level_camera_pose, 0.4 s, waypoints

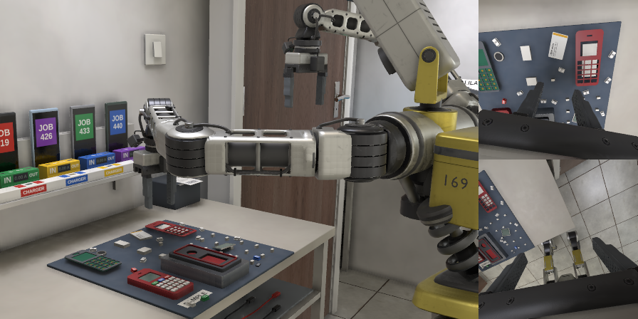R 169 134 1375, 0 100 0, 73 0 68, 110. L -177 358 1218, 0 100 0, 77 0 63, 49. Base. Camera 466, 0 20 98, 100 -2 0
R542533594500600500573500568110 L456589554500600500577500563049 B500500500

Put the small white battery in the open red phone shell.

R542534594 L444602562500600500577500563041
